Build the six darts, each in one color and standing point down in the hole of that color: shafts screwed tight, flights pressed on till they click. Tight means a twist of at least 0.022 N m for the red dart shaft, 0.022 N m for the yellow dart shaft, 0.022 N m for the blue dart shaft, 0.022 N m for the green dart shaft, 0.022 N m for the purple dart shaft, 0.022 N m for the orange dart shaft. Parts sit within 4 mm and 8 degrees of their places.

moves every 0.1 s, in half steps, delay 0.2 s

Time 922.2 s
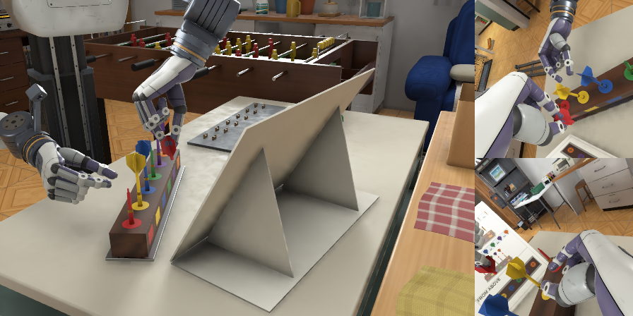C524 R443586425596528497497500400007t515531624i515563626m507543574r490540566l478539559e321567480 L469568425512598482597491521000t517466625i517451625m506455562r490457556l478458551e482511515

L468508466490460502500t505480493i502520490
L468508466490460502500t505478491i502523488
L469506468490462502500t505475490i504524488
L469506468490462502500t505472488i505524487
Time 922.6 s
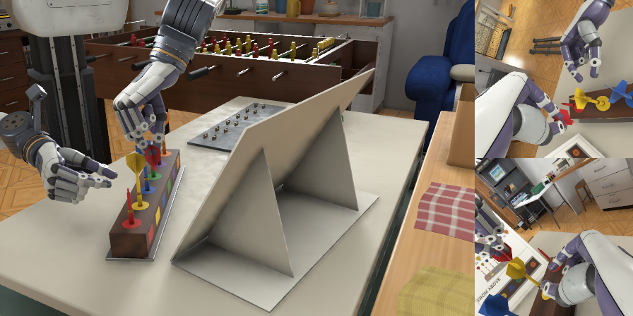C524 R443586425596528497497500400007t515531624i515563626m507543574r490540566l478539559e321567480 L463570418516597481588494547000t517467625i517452625m506455563r490457556l478458551e484513516

L472506471492464502500t505471488i505525487
L474506473492468502500
L481502479494478501500t505474490i504521489
L489502488496486501500t504481494i502514494m500500499
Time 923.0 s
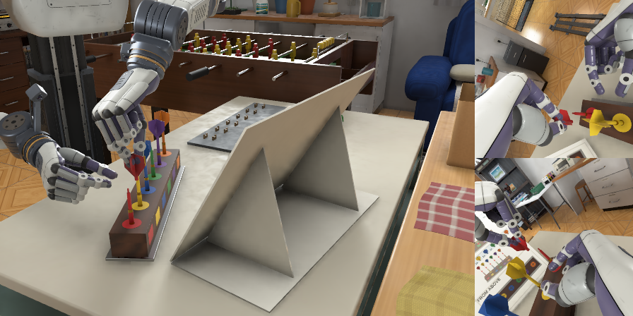C524 R443586425596528497497500400007t515531624i515563626m507543574r490540566l478539559e321567480 L457571412520596480573499569000t517467625i517453624m506454563r490457556l478458551e482513515

L497500495t504485495i502510496
Li501511495
Li500514494
hold
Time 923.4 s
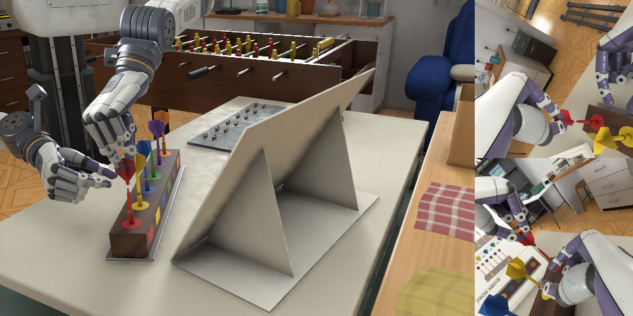C524 R443586425596528497497500400007t515531624i515563626m507543574r490540566l478539559e321567480 L455571409522596480566501575000t517467625i519452625m506454562r490457556l478458551e480512514

hold
L502502498503498504500
L504504497508498509500
L504504497511498512500i498514493m500500501
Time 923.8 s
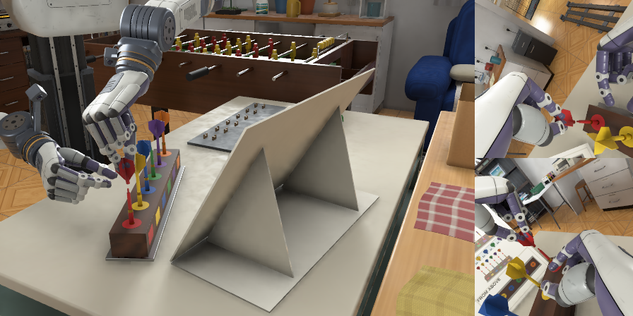C524 R443586425596528497497500400007t515531624i515563626m507543574r490540566l478539559e321567480 L455571409522596480566501575000t518467625i522452625m506455562r490457556l478458551e480512514

L504506497511500514500
L502506498508500511500
Li501513494
L500502500
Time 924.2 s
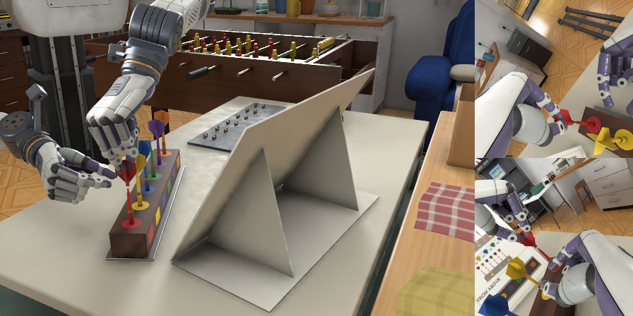C524 R443586425596528497497500400007t515531624i515563626m507543574r490540566l478539559e321567480 L455573409513598487565501576000t517467625i518452625m506455563r490457556l478458551e476513512

hold
hold
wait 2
L500502502
L500506502
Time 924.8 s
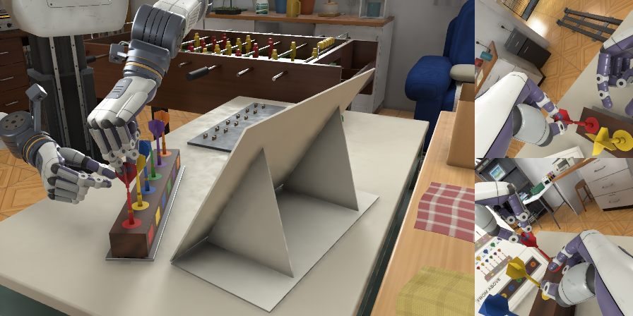C524 R443586425596528497497500400007t515531624i515563626m507543574r490540566l478539559e321567480 L455573409512598488565501576000t517467625i517452625m506454563r490457556l478458551e475514511

L500508502
L500508500t502485496i502513495
L500508500t502484495i502514494
Lt502482494i502518492
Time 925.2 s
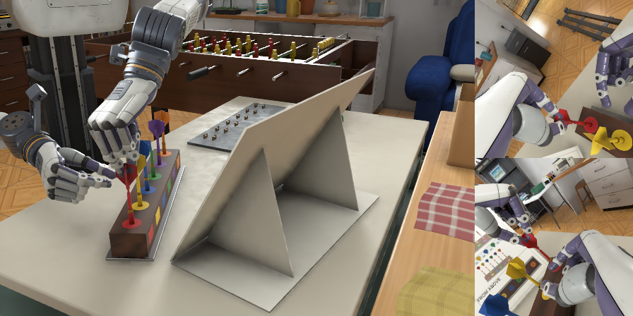C524 R443586425596528497497500400007t515531624i515563626m507543574r490540566l478539559e321567480 L455574409512598488565501576000t517467625i517452625m506454563r490457556l478458551e475514511

Lt503479493i501522489
Lt504477491i501524487
Lt505474489
Lt506471487i505525486
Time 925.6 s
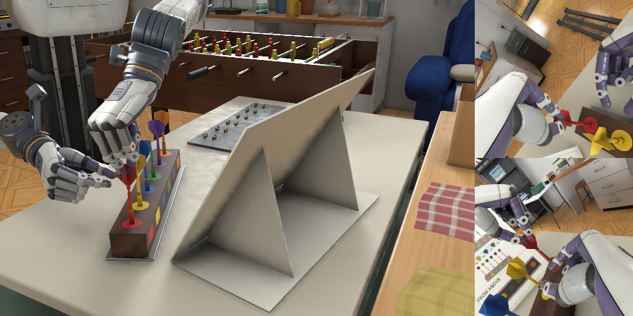C524 R443586425596528497497500400007t515531624i515563626m507543574r490540566l478539559e321567480 L455574409512598488565501576000t516467625i518452625m506454563r490457556l478458551e475514511

Li505524487
L500506500t506471488
L500508500
L500510500502500500500
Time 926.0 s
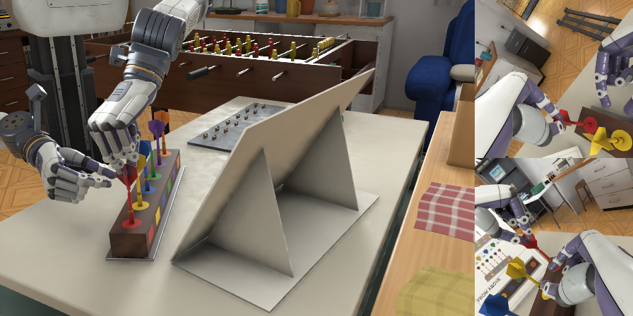C524 R443586425596528497497500400007t515531624i515563626m507543574r490540566l478539559e321567480 L455574409512598488565501576000t516466624i517452624m506454563r490457556l478458551e475514511

L502514500
L502518500
L502522500504502501500
L500522500
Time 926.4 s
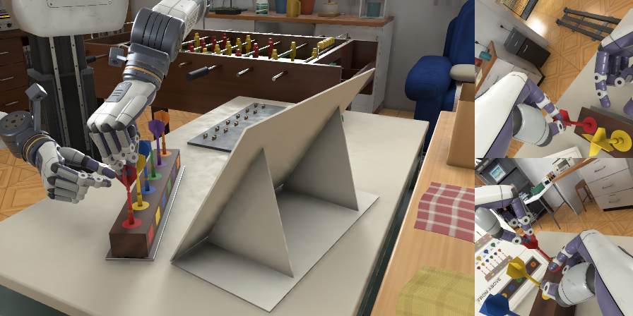C524 R443586425596528497497500400007t515531624i515563626m507543574r490540566l478539559e321567480 L455575409513598488565501576000t516466624i517453624m506454563r490457556l478458551e474515511

L500520498
hold
L502516502
L502510502
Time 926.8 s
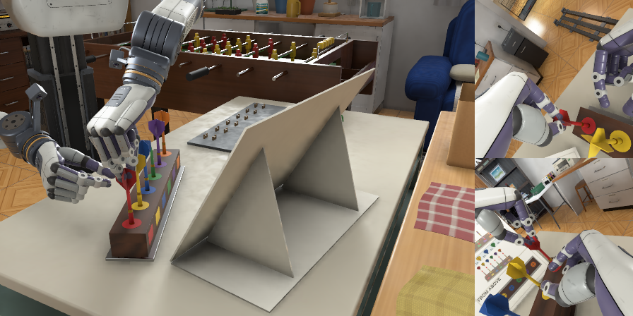C524 R443586425596528497497500400007t515531624i515563626m507543574r490540566l478539559e321567480 L455576409512599489566500575000t515466624i517453624m506454563r490457556l478458551e471515510

L502504500
L502500500
hold
hold
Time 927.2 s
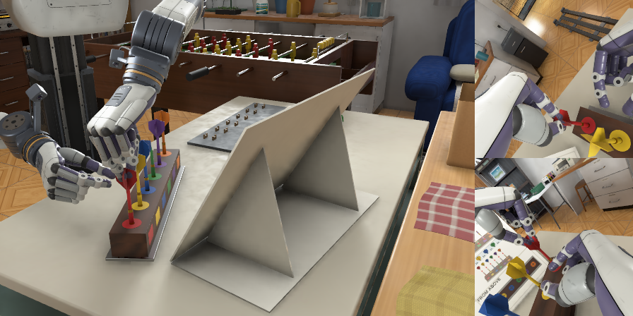C524 R443586425596528497497500400007t515531624i515563626m507543574r490540566l478539559e321567480 L455576409512599490566500575000t516466624i517453624m506454563r490457556l478458551e471515510

L502504500t505477492i504519491m500500499
L502506500t504485496i502511496r500499499
Lt504484495i502512495
Lt505481493i503515493
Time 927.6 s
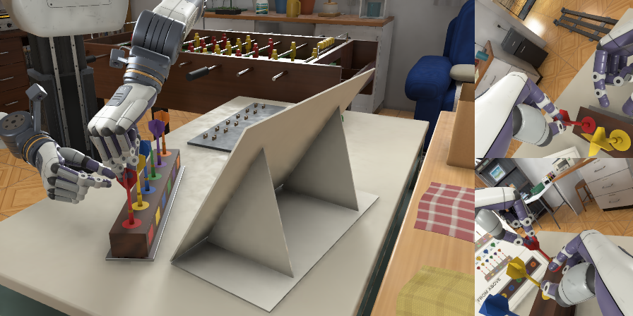C524 R443586425596528497497500400007t515531624i515563626m507543574r490540566l478539559e321567480 L455576409512599490566500575000t516466625i517452624m506454563r490457556l478458551e472515510

Lt504478492i503519491
Lt505475491i504521490m500500501
Lt505475490
Lt502488497i501511496
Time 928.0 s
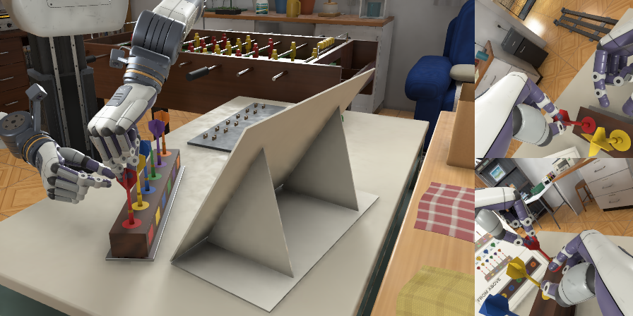C524 R443586425596528497497500400007t515531624i515563626m507543574r490540566l478539559e321567480 L455576409512599490566500575000t516466625i517452625m506455562r490457555l478458551e471515510

Lt499500500i500499500m500500499
Lt500502500i499497501m500500499
Lt500504499i499495501
Lt501510499i498481500m500501503r500502502l500501502
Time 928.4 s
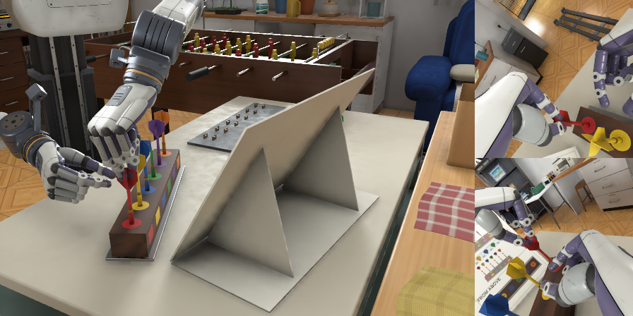C524 R443586425596528497497500400007t515531624i515563626m507543574r490540566l478539559e321567480 L455576409512599490566500575000t515469625i517453624m506455562r490457555l478458551e471515510

Lt501522499i498468499m500501506r500501504l500501503
Lt500519500i498470499r500502507l501503504
Lt499507500i499485500m500503505r500502506l501501505
Lt499496500i500499500m500500506r500500502
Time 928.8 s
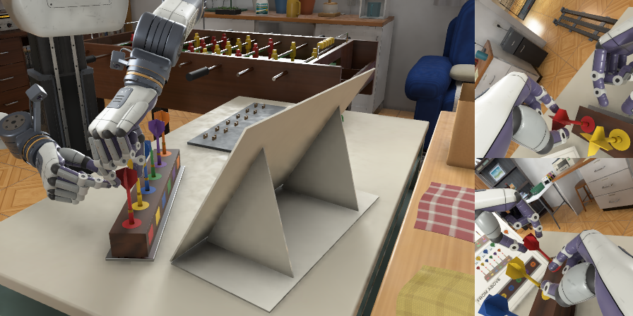C524 R443586425596528497497500400007t515531624i515563626m507543574r490540566l478539559e321567480 L455577409512599490566500575025t516483624i515430625m506456566r490458558l478460553e471515510

Lt500494500m500500506r500500502l500500503
Li500502500r500500502
Lr500500502l500500502
Lr500500502
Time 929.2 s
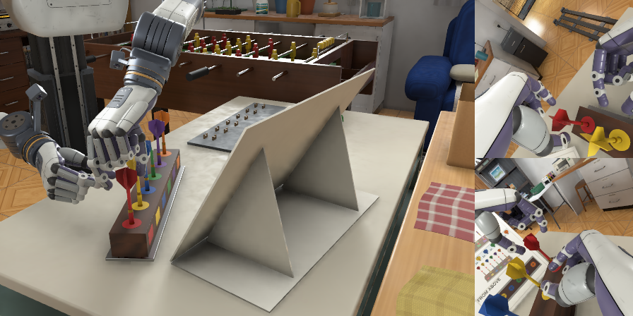C524 R443586425596528497497500400007t515531624i515563626m507543574r490540566l478539559e321567480 L455576409512599490566500575029t515484624i515423625m506456573r490459563l478461558e471515510

Lr500500502
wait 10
L498494500
L498484502
L498468502
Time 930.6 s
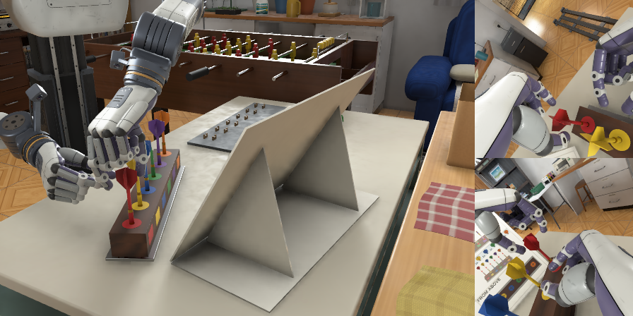C524 R443586425596528497497500400007t515531624i515563626m507543574r490540566l478539559e321567480 L455576409512599490566500575028t515483624i515424625m506456574r490459566l478461559e471515510

L498454502
L496452501
L498464502
L498478500
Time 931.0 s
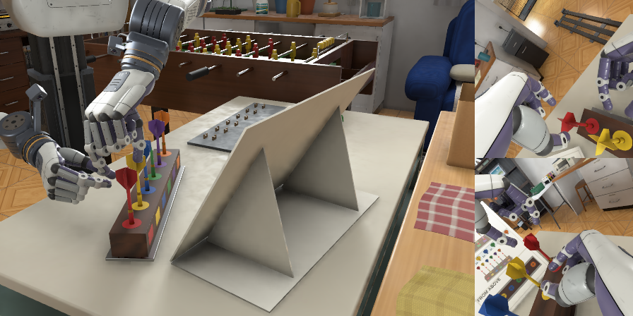C524 R443586425596528497497500400007t515531624i515563626m507543574r490540566l478539559e321567480 L455569409512599490566500575028t515483624i515424625m506456574r490459566l478461559e474512511

hold
hold
hold
R500496500
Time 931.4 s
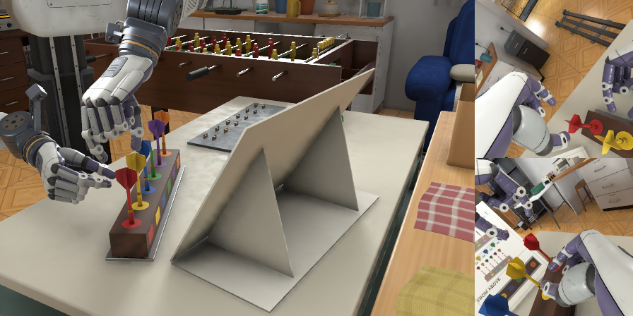C524 R443586425596528497497500400007t515531624i515563626m507543574r490540566l478539559e321567480 L455565409512599490566500575028t515483624i515424625m506456574r490459566l478461559e476509511

R500480500
R500458500
R500430500e482466453
R500414500e482456444
R500426500e486462454
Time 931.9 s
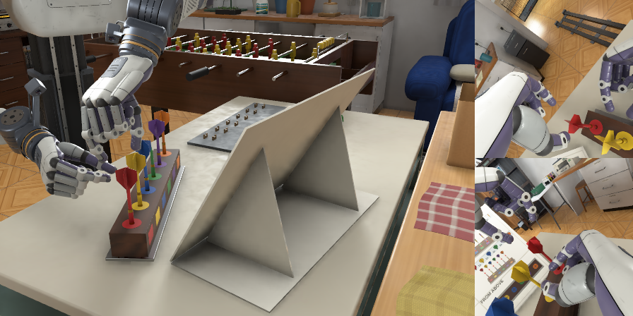C524 R443582425596528497497500400007t515531624i515563626m507543574r490540566l478539559e320566478 L454565409512599490566500575028t515483624i515424625m506456574r490459566l478461559e476509511

R500448502
R500474502
hold
hold
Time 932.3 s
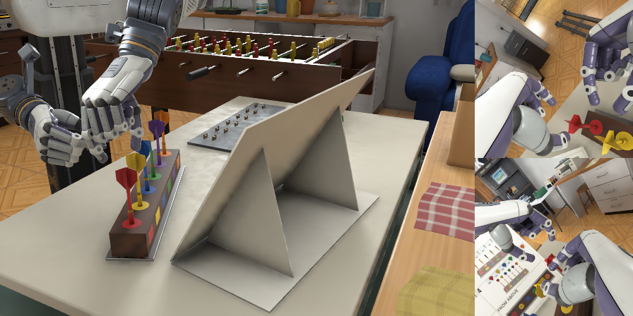C524 R443567425596528497497500400007t515531624i515563626m507543574r490540566l478539559e317558469 L454565409512599490566500575028t515483624i515424625m506456574r490459566l478461559e476509511

hold
B499503497
B494514487
B487529474
B480542462
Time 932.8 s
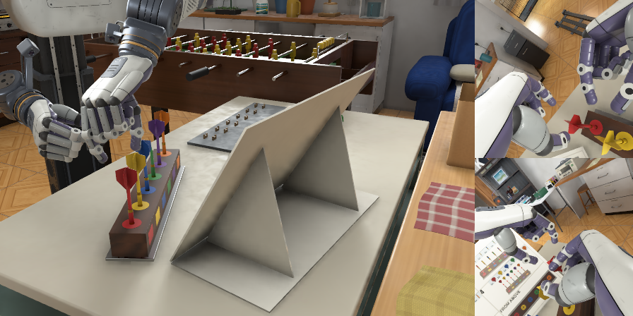C524 R443566425596528497497500400007t515531624i515563626m507543574r490540566l478539559e317558469 L454565409512599490566500575028t515483624i515424625m506456574r490459566l478461559e476509511

R504494509 B476549455
B474550453
B474544457
L499504496 B478535465
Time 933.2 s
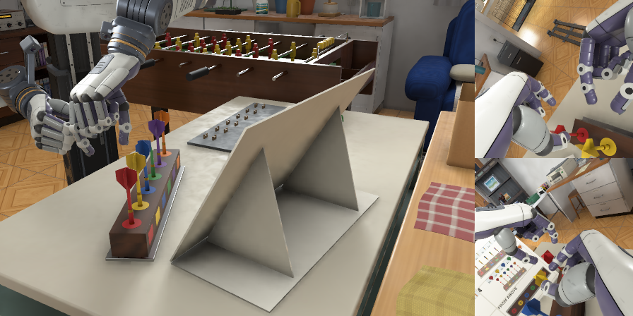C524 R436566435595528488487500401007t515531624i515563626m507543574r490540566l478539559e316558491 L446565419511599489573499568028t515483624i515424625m506456574r490459566l478461559e478509517

B486522477
hold
hold
hold
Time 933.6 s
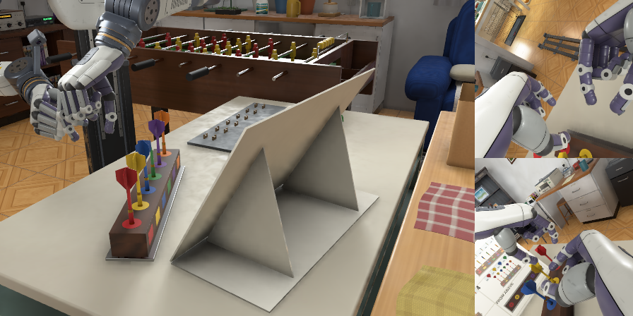C524 R429566448593528477477500403007t515531624i515563626m507543574r490540566l478539559e315558515 L437565430510599487580500560028t515483624i515424625m506456574r490459566l478461559e479509525

hold
hold
hold
hold
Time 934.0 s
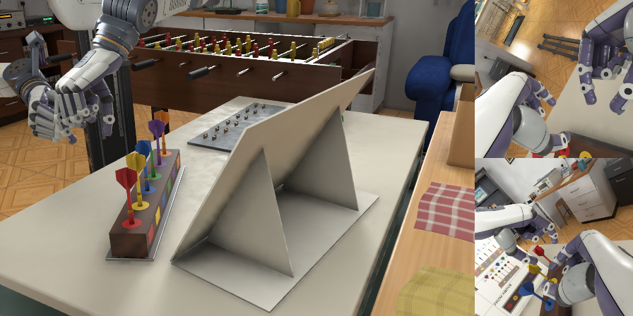C524 R429567446593528477476500403007t515531624i515563626m507543574r490540566l478539559e315558515 L437566429510599488580499560028t515483624i515424625m506456574r490459566l478461559e479509524

hold
hold
hold
R505506503500498500500 L508498509500504500500
